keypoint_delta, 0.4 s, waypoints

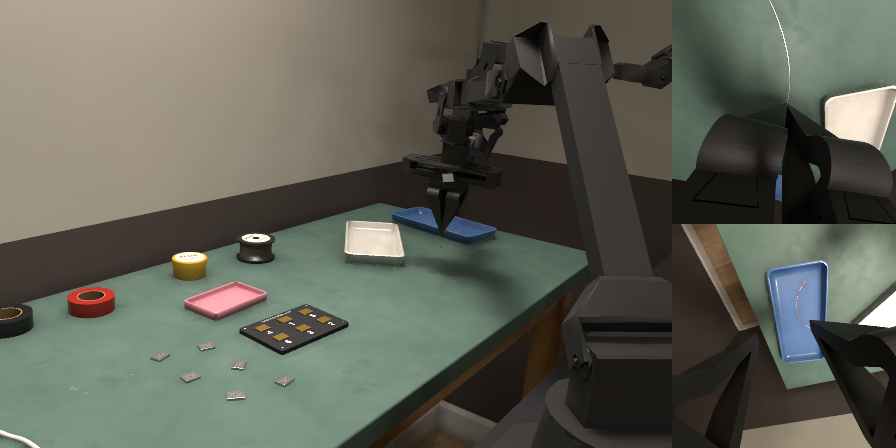R 281 212 1230, -1 100 0, -64 -1 -77, 50. L 185 276 976, -1 100 4, -88 -3 47, 0. Camera 358, 2 28 96, 100 -5 0

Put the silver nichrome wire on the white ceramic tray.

L443493542469481563473488575
